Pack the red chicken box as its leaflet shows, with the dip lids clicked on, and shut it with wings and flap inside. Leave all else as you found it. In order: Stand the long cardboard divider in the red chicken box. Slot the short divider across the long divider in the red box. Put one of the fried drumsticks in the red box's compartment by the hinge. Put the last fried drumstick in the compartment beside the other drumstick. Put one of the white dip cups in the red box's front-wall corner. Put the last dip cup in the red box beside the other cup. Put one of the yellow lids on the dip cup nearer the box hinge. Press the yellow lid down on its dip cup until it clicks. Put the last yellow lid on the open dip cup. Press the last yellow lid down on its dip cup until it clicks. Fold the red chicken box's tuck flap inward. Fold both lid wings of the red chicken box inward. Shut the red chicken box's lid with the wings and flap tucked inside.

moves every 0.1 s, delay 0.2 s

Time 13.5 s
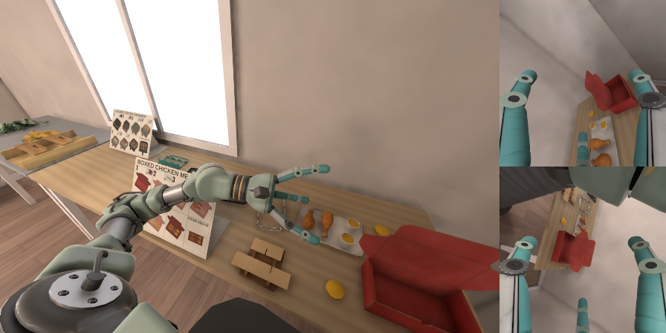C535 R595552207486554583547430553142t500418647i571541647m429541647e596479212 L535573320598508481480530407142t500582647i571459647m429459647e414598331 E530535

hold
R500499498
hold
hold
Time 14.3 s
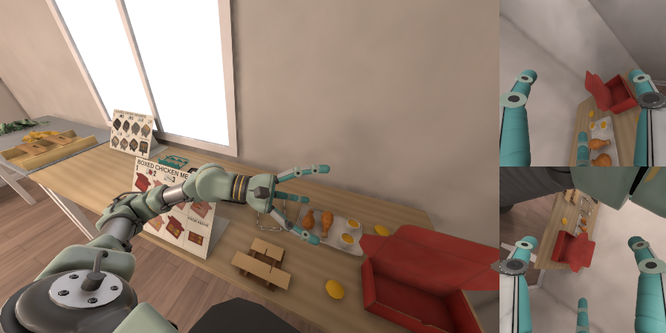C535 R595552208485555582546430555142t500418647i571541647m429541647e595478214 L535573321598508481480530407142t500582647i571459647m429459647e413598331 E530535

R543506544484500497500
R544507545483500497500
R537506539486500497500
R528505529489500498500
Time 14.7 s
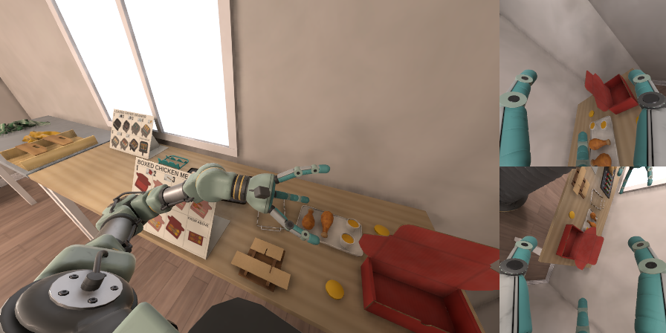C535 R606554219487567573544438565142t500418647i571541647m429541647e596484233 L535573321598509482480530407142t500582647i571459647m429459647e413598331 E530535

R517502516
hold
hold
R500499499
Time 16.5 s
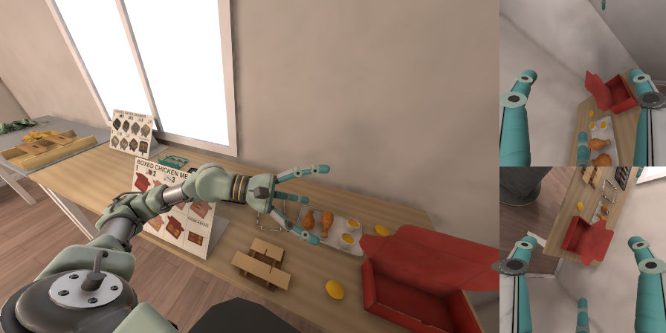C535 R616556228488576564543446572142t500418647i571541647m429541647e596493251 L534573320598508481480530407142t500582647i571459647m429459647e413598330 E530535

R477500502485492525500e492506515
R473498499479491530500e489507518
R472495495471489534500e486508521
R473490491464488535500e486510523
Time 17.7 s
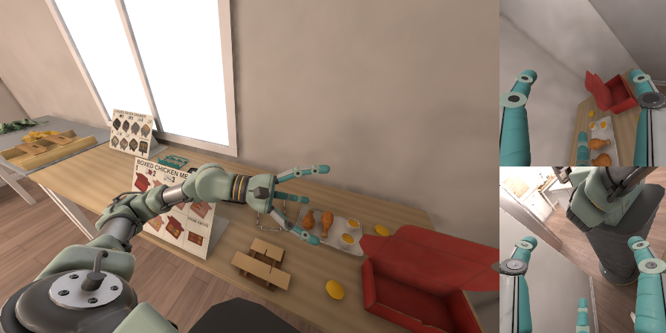C535 R602543220424549457514576563142t500418647i571541647m429541647e583501270 L534573320598508481480530407142t500582647i571459647m429459647e413598330 E530535

R530466519456477489500e484514517
R527471521464478488500e486513515
R522477521472481489500e488511512
R517483517480485491500e492509510
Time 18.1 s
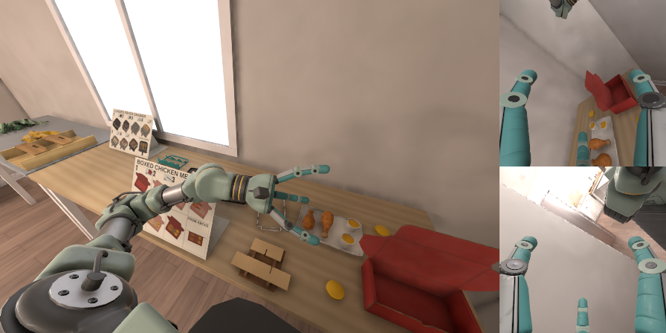C535 R612530223444520419512598516142t500418647i571541647m429541647e577505276 L534573320598508481480530407142t500582647i571459647m429459647e413598330 E530535

R510490511488491494500e496507507
R506494504494495497500
hold
hold
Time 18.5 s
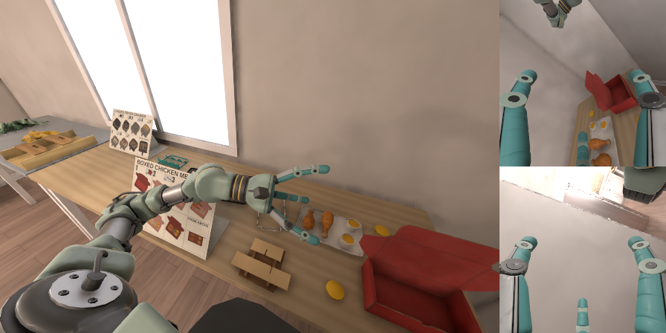C535 R618524229460505409521598496142t500418647i571541647m429541647e573507278 L534573320598508481480530407142t500582647i571459647m429459647e413598330 E530535

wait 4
R500500497
hold
hold
R500500497
hold
hold
hold
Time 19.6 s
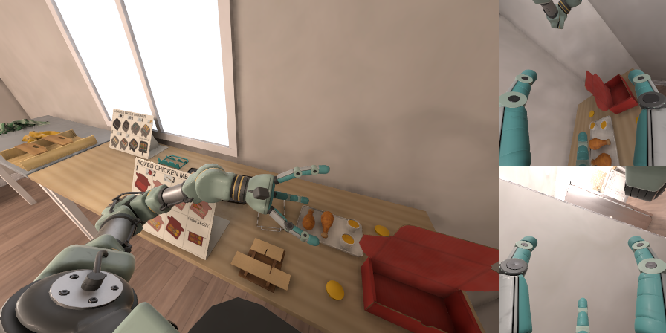C535 R618524229461504408521598496142t500418647i571541647m429541647e573508279 L534574320598508481480530407142t500582647i571459647m429459647e413598330 E530535

R503496496500500501500
R509489493499499503500
R518477488497499506500
R527463483494498511500
R534447478491499515500
R538432477487500520500
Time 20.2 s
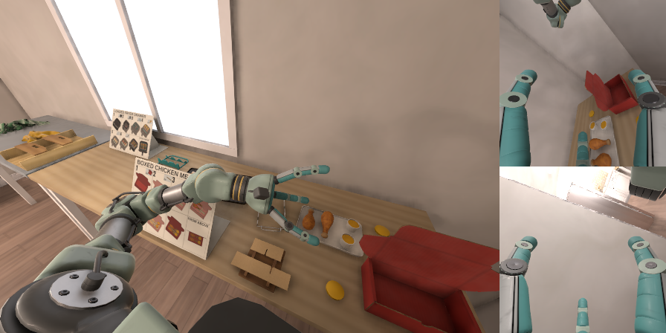C535 R621522228461502408518598495142t500418647i571541647m429541647e574508278 L534574320598508481480530407142t500582647i571459647m429459647e413598330 E530535

R538419478483503523500e537511489
R535409484480508527500e540512486
R530402493477514529500e542514484
R524399506475520530500e542516483
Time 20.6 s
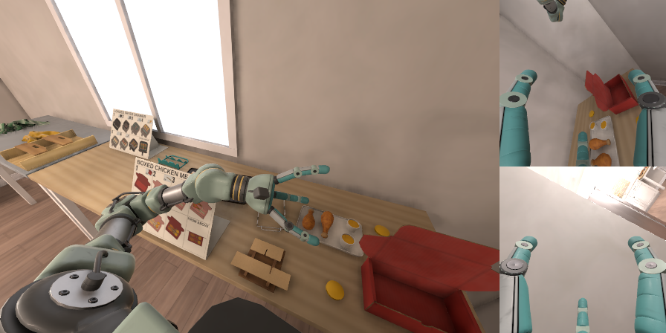C535 R632502222462484409500599483142t500418647i571541647m429541647e584510276 L534574320598508481480530407142t500582647i571459647m429459647e413598330 E530535

R518403519473526529500e541517482
R514412533473531527500e537518481
R511424543474534524500e535517481
R509439549476535520500e531515482
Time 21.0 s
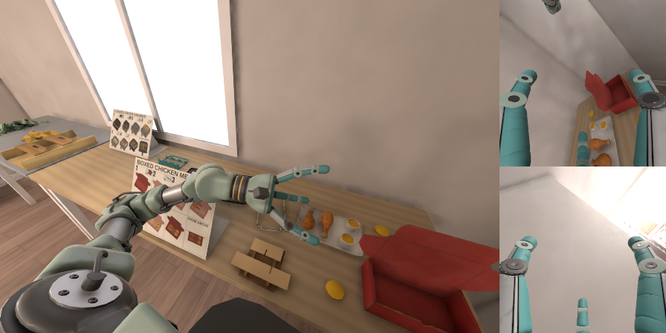C535 R641470222457450425465586463142t500418647i571541647m429541647e597513270 L534573320598508481480530407142t500582647i571459647m429459647e413598330 E530535

R508454550479533515500e526513483
R507468545483528511500
R505480535487522507500
R503489522491514504500
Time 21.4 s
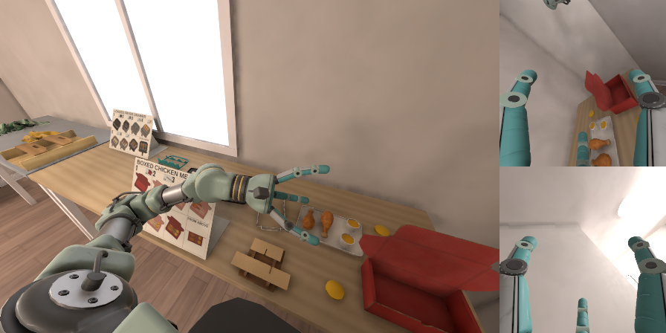C535 R644447238451423459432563463142t500418647i571541647m429541647e607517264 L534573320598508481480530407142t500582647i571459647m429459647e413598330 E530535

hold
R499497503
hold
hold
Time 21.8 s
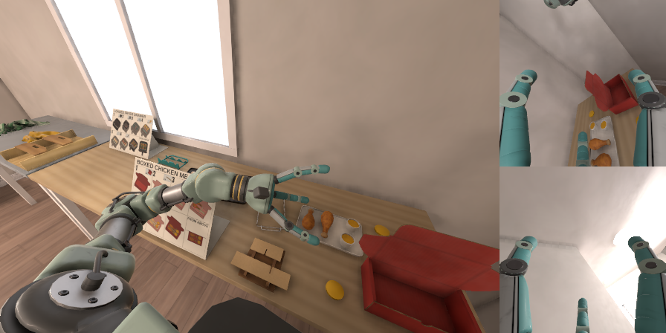C535 R645442248450416479422555470142t500418647i571541647m429541647e611519262 L534573320598508481480530407142t500582647i571459647m429459647e413597330 E530535

hold
hold
hold
hold
R498499498
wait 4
R498498498500501500500
R497498497501502500500
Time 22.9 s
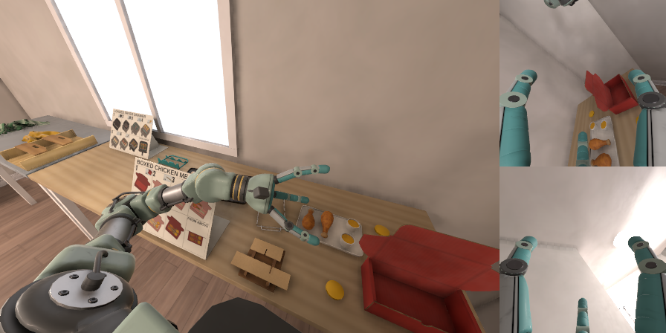C535 R645442249450416480422554470142t500418647i571541647m429541647e610520262 L534573320598508481480530407142t500582647i571459647m429459647e413598330 E530535

R495497496501505499500
R493497494501507498500
R492497493500510497500
R490497492501512496500
R487496492501515495500e509507493
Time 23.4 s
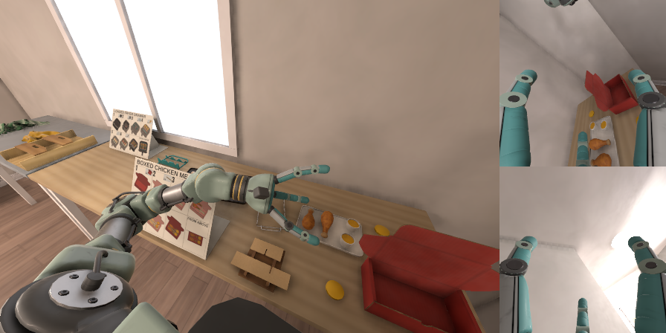C535 R644441248448417481421555474142t500418647i571541647m429541647e611519262 L534573320598508481480530407142t500582647i571459647m429459647e413597330 E530535

R484495492501517494500e510508493
R481495493501519493500e511508492
R478495495502520492500e511509492
R475495497502522490500e512509490
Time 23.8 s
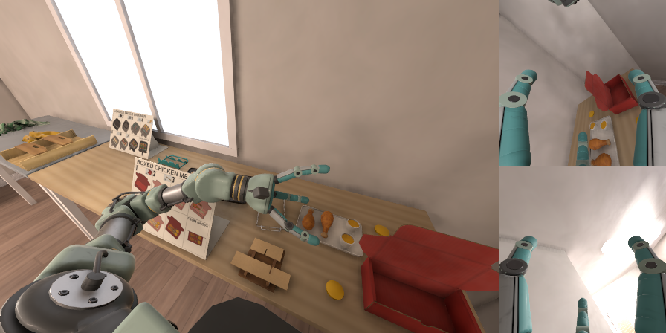C535 R641440246442419489420559486142t500418647i571541647m429541647e613521260 L534573320598508481480530407142t500582647i571459647m429459647e413598330 E530535

R472496500502523488500e513510489
R469497504502524486500e512510489
R466499507502525484500e513510488
R463501513502525483500e513511489
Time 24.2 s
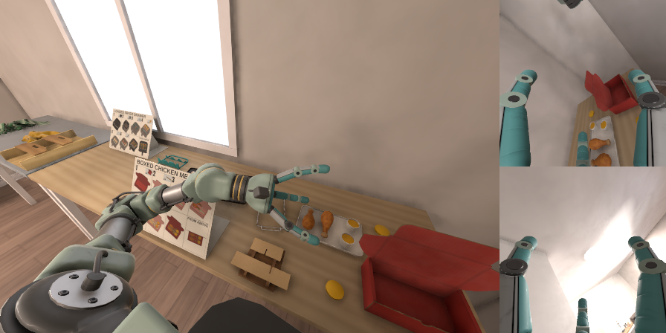C535 R633439246433426502426567506142t500418647i571541647m429541647e616523257 L534573320598508481480530407142t500582647i571459647m429459647e413597330 E530535

R461505518501524481500e514512488
R459508524501523479500e513512488
R458513530500522476500e513514486
R458519535500520475500e513513487
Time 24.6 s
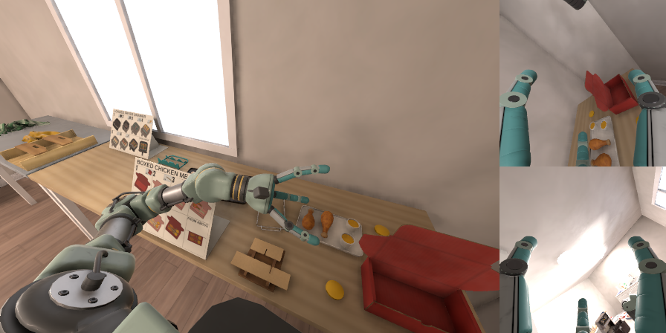C535 R622440250424439521444578526142t500418647i571541647m429541647e620526254 L534573320598508481480530407142t500582647i571459647m429459647e413598330 E530535

R459526539499518473500e513514487
R461533543498515473500e513515487
R462539547496513472500e512514487
R465547549495510472500e512515486
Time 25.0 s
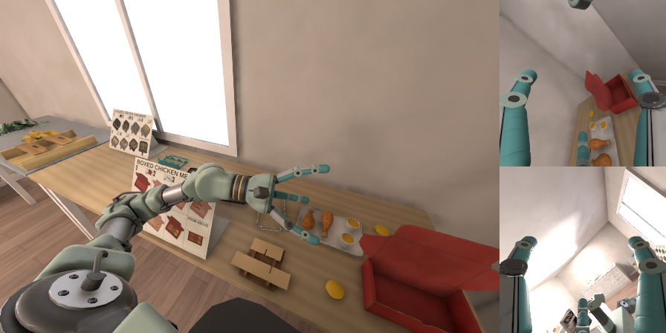C535 R608446262417460540474590536142t500418647i571541647m429541647e625530250 L534573320598508481480530407142t500582647i571459647m429459647e413597330 E530535

R468554549493507472500e512515484
R472561548492504472500e511517484
R475568546491502474500e511516485
R479574543490499475500e510516486
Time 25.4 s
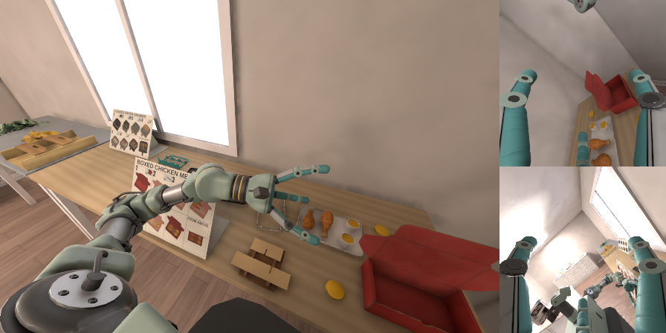C535 R597461278415489552508594533142t500418647i571541647m429541647e628535245 L534573320598508481480530407142t500582647i571459647m429459647e413598330 E530535

R482578538489497477500e509517487
R485581532488494479500e509515485
R488583526487493482500e508517486
R490584520487491484500e508516484
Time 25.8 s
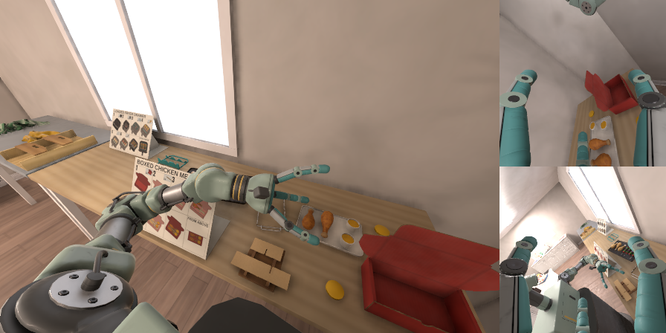C535 R590485292416518552534591524142t500418647i571541647m429541647e632540240 L534573320598508481480530407142t500582647i571459647m429459647e413598330 E530535

R492583513487491487500e507517487
R494581507487490489500e507513485
R495578501487490492500e506515487
R496574497487490494500e505513488
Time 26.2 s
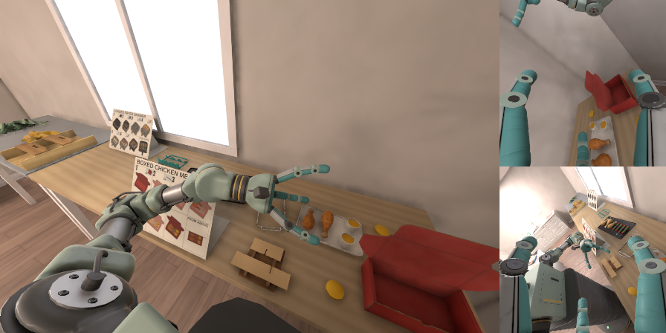C535 R586513300418540540549586515142t500418647i571541647m429541647e635546235 L534573320598508481480530407142t500582647i571459647m429459647e413597330 E530535

R496569493487490496500e504513489
R496563489488490497500e504509488
R496557487489491499500e503509490
R496551485490492500500e503508490 Le501499500
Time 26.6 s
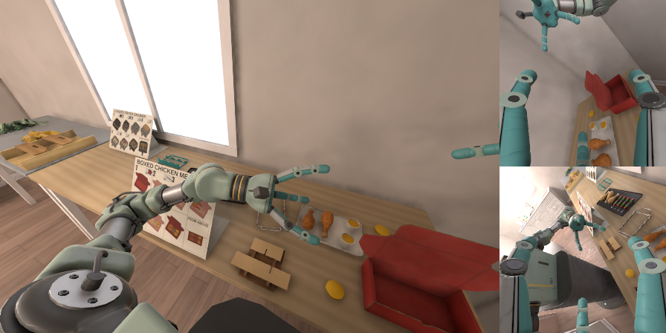C535 R585538300418552524555583509142t500418647i571541647m429541647e637551230 L534573320598508481480530407142t500582647i571459647m429459647e413597330 E530535

R497546485491493500500e502509493
R497538485492494501500e502508493
R497531486493495501500e501505496
R497525488494496501500e501505496
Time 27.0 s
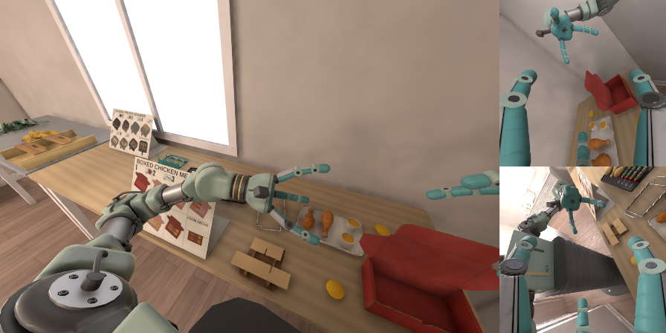C535 R584556295416554510555584504142t500418647i571541647m429541647e638554226 L534573320598508481480530407142t500582647i571459647m429459647e413597330 E530535

R498519490496497501500e501505497
R498512493497498501500e500504498
R499507495e500502501
Re500501502
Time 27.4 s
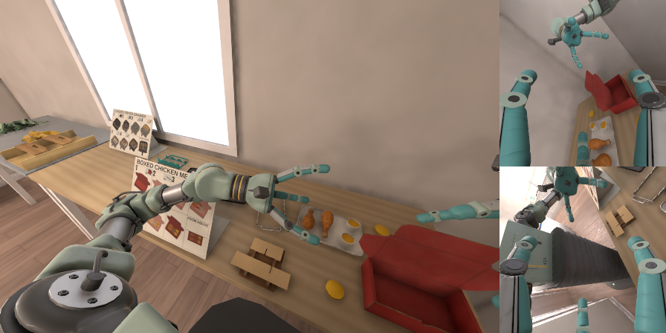C535 R583566291415553501553585501142t500418647i571541647m429541647e639556224 L534573320598508481480530407142t500582647i571459647m429459647e413597330 E530535

hold
hold
hold
hold
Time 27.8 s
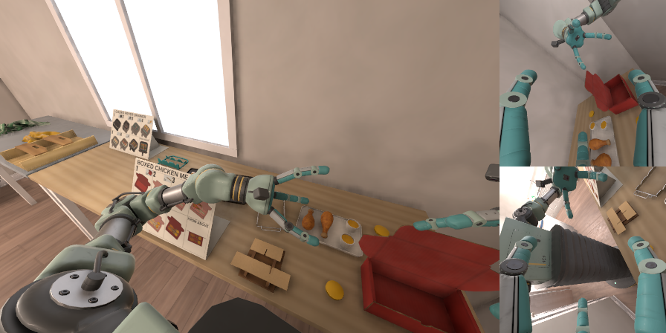C535 R583569290415553500553585500142t500418647i571541647m429541647e639557223 L534574320598508481480530407142t500582647i571459647m429459647e412598330 E530535

hold
hold
R499498500
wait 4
B500495501
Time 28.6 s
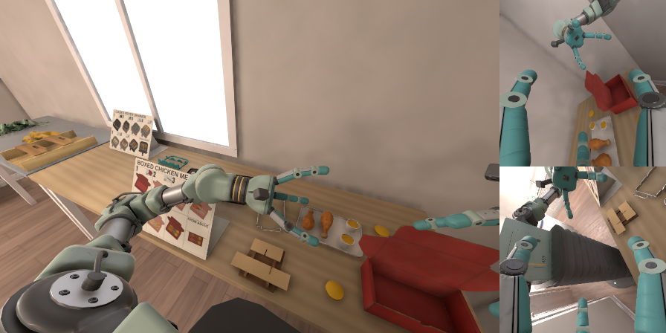C535 R583569291415553500553585500142t500418647i571541647m429541647e639557223 L534574320598508481480530407142t500582647i571459647m429459647e412598330 E530535

B501486504
B502474507
B503462509
B504452511
B505444513
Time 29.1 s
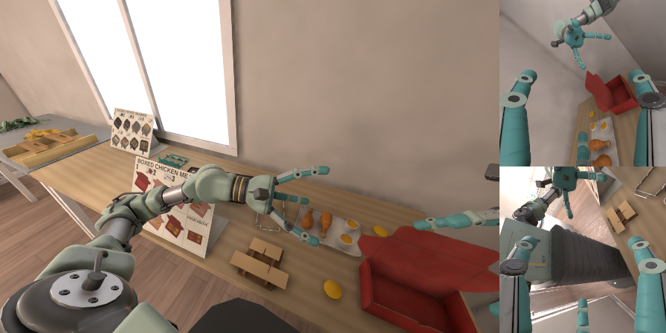C535 R584568290415553500553585500142t500418647i571541647m429541647e641557222 L535574320598508481480530407142t500582647i571459647m429459647e415598329 E530535

B506439515
B506436516
B506435517
B506436516
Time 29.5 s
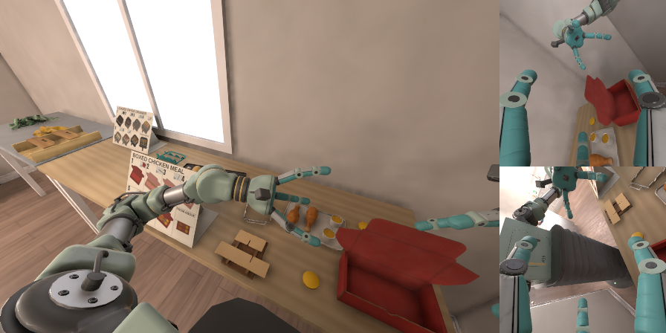C535 R584569290415553500553585500142t500418647i571541647m429541647e639557223 L535574320598509481480530407142t500582647i571459647m429459647e413598330 E530535

B506439515
B505444513
B504452512
B503461510
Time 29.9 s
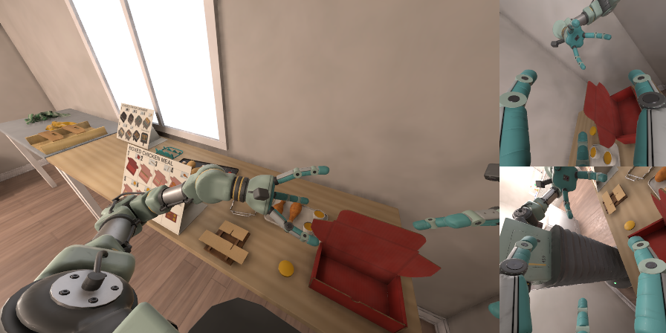C535 R583569291415553500553585500142t500418647i571541647m429541647e638557224 L534574320598509482480530407142t500582647i571459647m429459647e412598330 E530535

B502472507
B501483504
hold
hold
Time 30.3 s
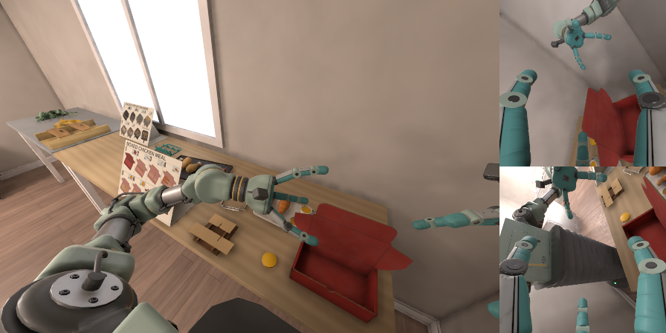C535 R583569291415553500553585500142t500418647i571541647m429541647e637557224 L533574320598509482480530407142t500582647i571459647m429459647e410598330 E530535

hold
hold
hold
hold
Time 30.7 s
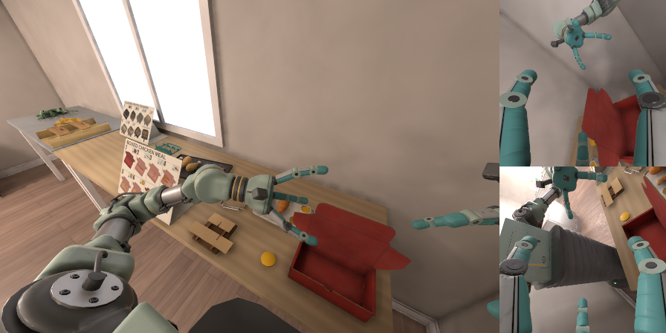C535 R583568291415553500553585500142t500418647i571541647m429541647e639557223 L534574320598508482480530407142t500582647i571459647m429459647e412598329 E530535

hold
hold
hold
hold
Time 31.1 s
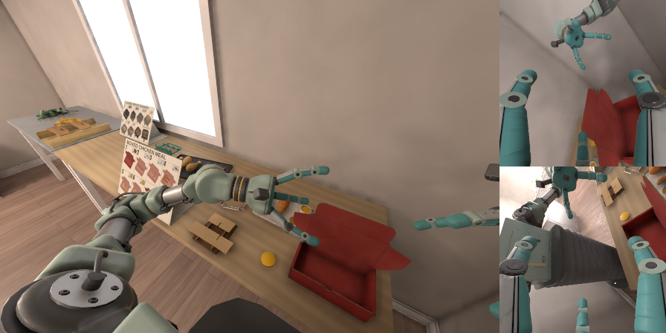C535 R583569291415553500553585500142t500418647i571541647m429541647e638557223 L534574320598509481480530407142t500582647i571459647m429459647e412598330 E530535

hold
hold
hold
Rt500507500i494497500m506497500 L496501500497499502500t500493500i494503500m506503500
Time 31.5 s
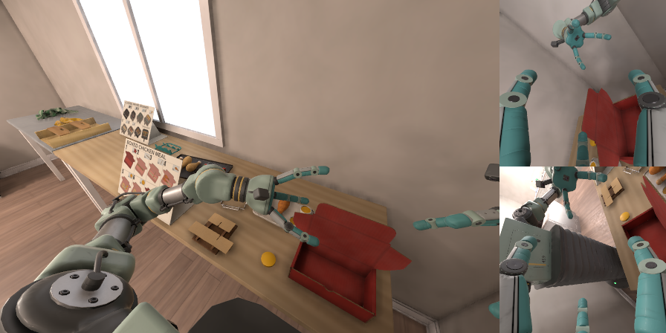C535 R583569291415553500553585500142t500418647i571541647m429541647e639557223 L534574320598508481480530407142t500582647i571459647m429459647e413598330 E530535

Rt500512500i490494500m510494500 L492504502493499505500t500488500i489506500m511506500
Rt500511500i490494500m510494500 L484510505486498511500t500489500i490506500m510506500
Rt500509499i491495499m509495499 L478515508480496515500t500491500i491506500m509506500
Rt500506500i491495500m509495500 L472519511474494519500t500494500i491506500m509506500
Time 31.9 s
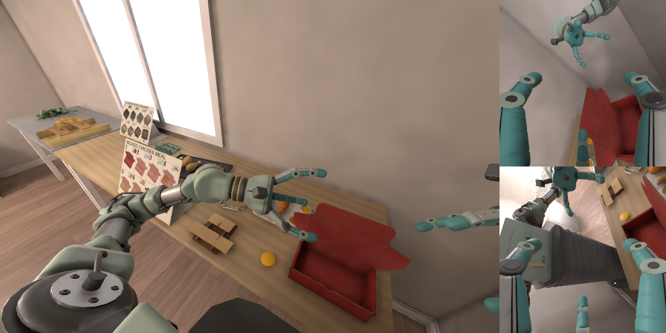C535 R583569291415553500553585500129t500427647i563536647m437536647e639557223 L533575321598510482480525405129t500573647i563464647m437464647e411597330 E530535

Rt500505500i490494500m510494500 L469521512471492522500t500495500i490506500m510506500
Rt500505500i490494500m510494500 L467522513470491523500t500495500i490505500m510505500
Rt500507500i490494500m510494500 L467522513470490523500t500493500i496502500m504502500
Rt500508500i490494500m510494500 L467523514471488523500t500492500i496502500m504502500
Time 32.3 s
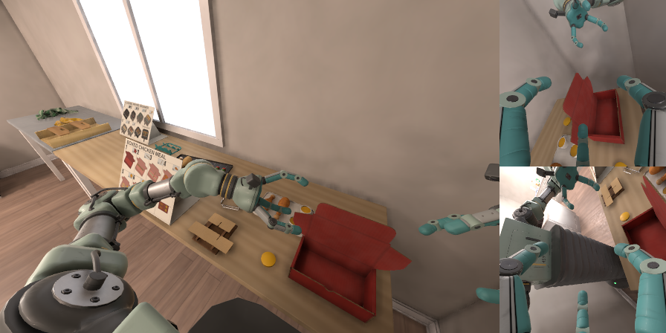C535 R583569291415553500553585500106t500436647i551530647m449530647e639557223 L525582324595526483484494401106t500564647i551471647m449471647e404591327 E530535

Rt500508500i490494500m510494500 L467523514471486523500t500492500i497502500m503502500
Rt500508500i490494500m510494500 L467523513472484523500t500502500
Rt500509500i490494500m510494500 L467523513473483523500t500498500i491505499m509505499
Rt500509500i489494500m511494500 L467523513474481522500t500497500i499501500m501501500
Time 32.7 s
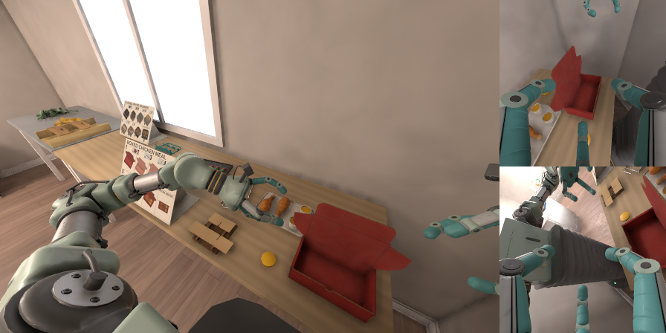C535 R583569291415553500553585500081t500445647i539523647m461523647e639557223 L514590329588544484503460409092t500555647i546473647m454473647e396583324 E530535

Rt500511500i489494500m511494500 L467523514475480522500
Rt500512500i489494500m511494500 L467523514476478522500t500497499i503498500m497498500
Rt500512500i495497500m505497500 L468523513477478522500
Rt500512500i495497500m505497500 L468523513478476522500t500499500
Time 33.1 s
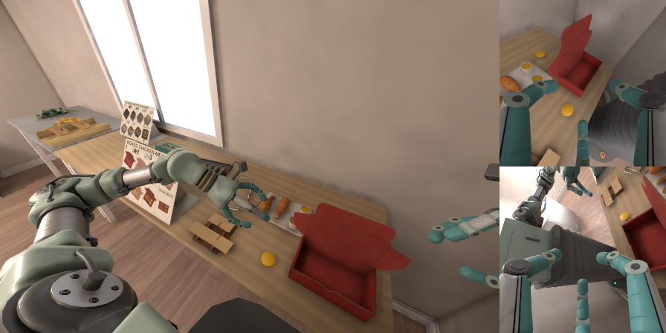C535 R583569291415553500553585500054t500458647i527516647m473516647e639557223 L503599334579560486533439428087t500553647i544475647m456475647e391576322 E530535

Rt500513500 L468524513479475522500
Rt500502499i495497498m505497498 L467523513480473521500
Rt500505498i491495497m509495497 L467524513481472521500
Rt500502499i498499499m502499499 L468523513483471521500
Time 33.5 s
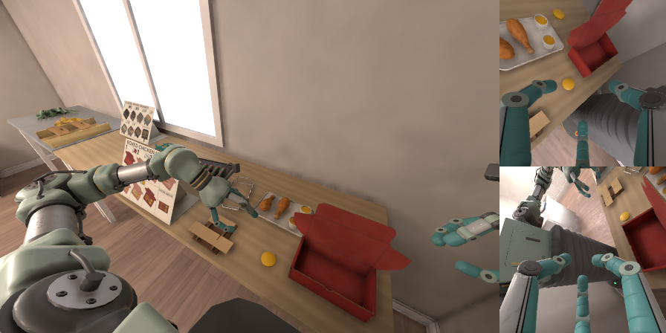C535 R584569291415553500553585500034t500473647i521512647m479512647e639557223 L492607338566574488564436457088t500552647i545474647m455474647e388572320 E530535

Rt500507499i496498499m504498499 L468524513484471521500
Rt500509498i493496497m507496497 L468523513485470520500
Rt500500501i504502501m496502501 L468524513487469520500
Rt500498502i506503502m494503502 L468523513489468519500
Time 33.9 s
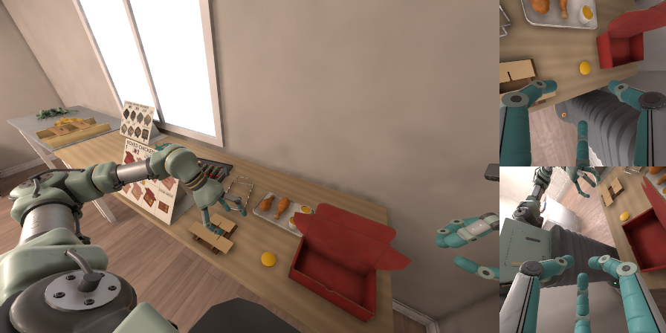C535 R584569291415553500553585500023t500478645i515509645m485509645e639557223 L482615343551586491586449493088t500552647i545474647m455474647e387570320 E530535

L468524513490467519500
L468524513492466519500
L468524513493466519500
L469524513495466519500
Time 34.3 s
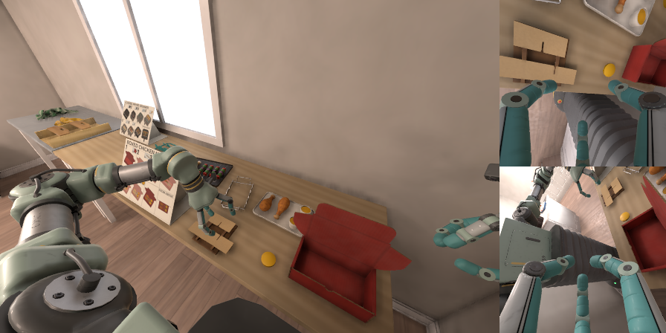C535 R583569291415553500553585500029t500477647i519511646m481511646e639557223 L471624348534594494590469531088t500552647i545474647m455474647e387570319 E530535

L469524513496465518500
L470525512498466517500
L471526511499468516500
L476528509500473514500
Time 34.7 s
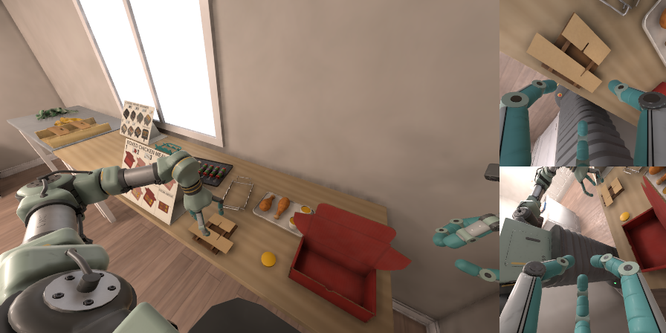C535 R584569291415553500553585500030t500477647i520511646m480511646e639557223 L460632352516599497575490565088t500552647i545474647m455474647e388572320 E530535

L482530507501480510500
L489527504501488507500
L494522501501494503500
hold
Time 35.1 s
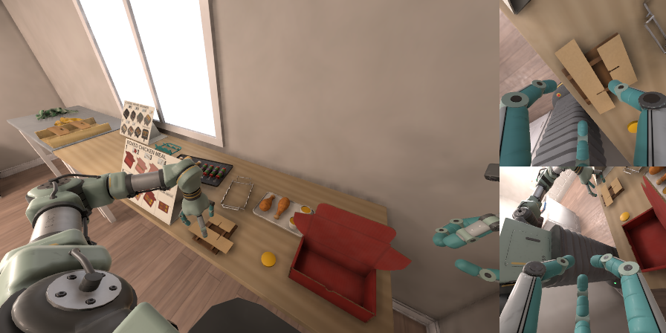C535 R583569291415553500553585500030t500477647i520511646m480511646e639557223 L452642356502600500554499584088t500552647i545474647m455474647e390575321 E530535

L499506498
hold
L500499499
hold
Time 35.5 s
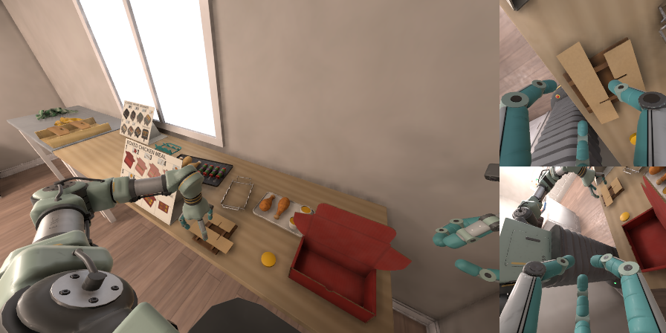C535 R583569291415553500553585500030t500477647i520511646m480511646e639557223 L451646356500600500551500586088t500552647i545474647m455474647e390577321 E530535

hold
hold
hold
R500499498 L500497498
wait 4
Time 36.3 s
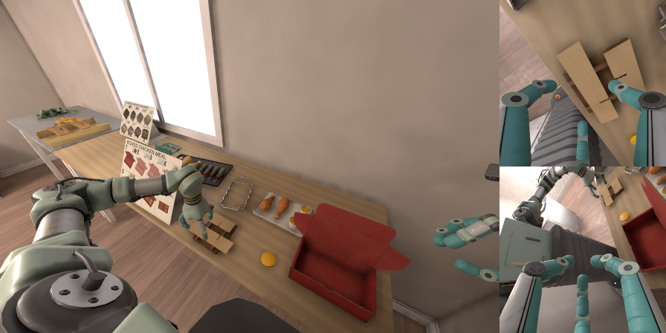C535 R584569291415553500553585500030t500477647i520511646m480511646e639557223 L451646356500600500551500586088t500552647i545474647m455474647e390577321 E530535

L500505498
L500513498
L500525497
L499533498
L499534498
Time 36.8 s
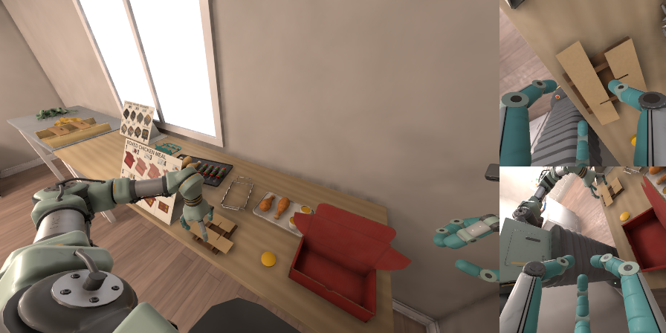C535 R584569291415553500553585500030t500477647i520511646m480511646e639557223 L451648356500600500551500586088t500552647i545474647m455474647e390578321 E530535

L500529498
L500519498
L500512498
hold
